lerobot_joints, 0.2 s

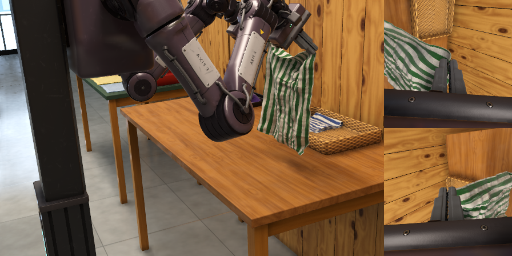R joints 25 14 -29 119 -8 -93 -49, 571 -89 398, 74 -1 -67, -67 0 -74, 2. L joints 18 3 -6 121 -42 -90 -42, 576 145 396, 74 -1 -67, 67 -1 74, 3. Torso joints 880. Base. Camera -193 -1099 588, 36 88 -30, 92 -39 -6
{"right_j1.pos": 24.7, "right_j2.pos": 14.2, "right_j3.pos": -29.3, "right_j4.pos": 119.4, "right_j5.pos": -8.4, "right_j6.pos": -92.5, "right_j7.pos": -49.0, "right_grip.pos": 2, "left_j1.pos": 18.0, "left_j2.pos": 2.7, "left_j3.pos": -6.2, "left_j4.pos": 120.6, "left_j5.pos": -42.3, "left_j6.pos": -90.4, "left_j7.pos": -41.6, "left_grip.pos": 3, "t1.pos": 880.2, "forward.pos": 0.0, "left.pos": 0.0, "turn_left.pos": 0.0}

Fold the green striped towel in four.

{"right_j1.pos": 24.7, "right_j2.pos": 14.3, "right_j3.pos": -29.4, "right_j4.pos": 119.4, "right_j5.pos": -8.4, "right_j6.pos": -92.5, "right_j7.pos": -48.9, "right_grip.pos": 2, "left_j1.pos": 18.0, "left_j2.pos": 2.8, "left_j3.pos": -6.2, "left_j4.pos": 120.6, "left_j5.pos": -42.3, "left_j6.pos": -90.3, "left_j7.pos": -41.5, "left_grip.pos": 4, "t1.pos": 880.2, "forward.pos": -0.3, "left.pos": 0.2, "turn_left.pos": 0.0}
